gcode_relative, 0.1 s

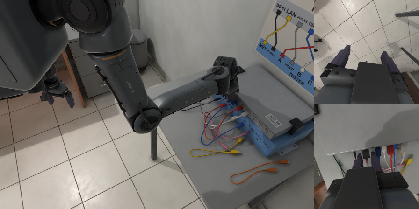R 337 -628 904, 21 -28 -94, -80 -60 0, 27. L 220 120 820, 0 0 -100, 0 -100 0, 94. Base. Camera -342 -443 1604, 63 12 -77, 19 -98 1

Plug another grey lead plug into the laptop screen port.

T1 G91 G1 X-0.2 Y0.2 Z2.3 A0.0 B0.0 C0.0 S34.0
